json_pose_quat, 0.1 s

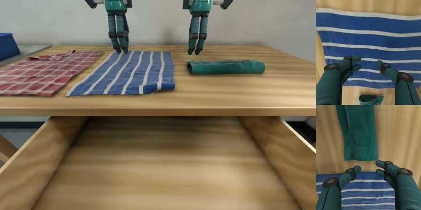R 638 -115 864, 0 0 -100, -100 4 1, 34, tips 0 -26 145, 12 25 147, -12 25 146. L 644 114 867, 0 -1 -100, 100 -4 0, 34, tips 0 26 146, 12 -25 147, -12 -25 147. Base. Head 0 38. Camera 189 0 972, 79 0 -61, 0 -100 0
{"right": {"position": [0.638, -0.115, 0.864], "rotation": [0.000, 0.692, -0.722, -0.003], "gripper": 0.034, "thumb": [0.000, -0.026, 0.145], "index": [0.012, 0.025, 0.147], "middle": [-0.012, 0.025, 0.146]}, "left": {"position": [0.644, 0.114, 0.867], "rotation": [0.004, 0.721, 0.693, -0.006], "gripper": 0.034, "thumb": [0.000, 0.026, 0.146], "index": [0.012, -0.025, 0.147], "middle": [-0.012, -0.025, 0.147]}, "base": [0.000, 0.000, 0.000], "head": [0.001, 0.661]}

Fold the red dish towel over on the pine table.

{"right": {"position": [0.637, -0.115, 0.864]}, "left": {"index": [0.012, -0.025, 0.146]}, "base": [0.004, 0.034, 0.001]}
